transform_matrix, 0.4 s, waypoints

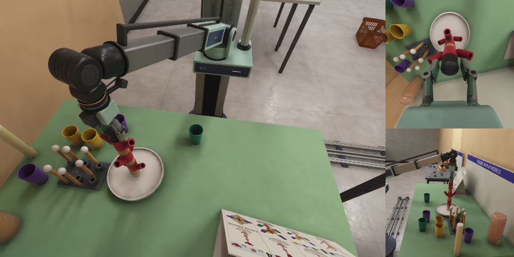R 833 -282 339, -1 0 -100, 28 96 -1, 48. Base. Camera 1118 -15 815, -57 -6 -82, -13 99 2
matrix: -0.959 0.285 -0.012 0.833 0.285 0.959 -0.002 -0.282 0.011 -0.005 -1.000 0.339; gripper: 0.048
base: 0.000 0.000 0.000

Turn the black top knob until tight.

matrix: -0.708 -0.706 -0.014 0.833 -0.706 0.708 -0.002 -0.282 0.011 0.009 -1.000 0.338
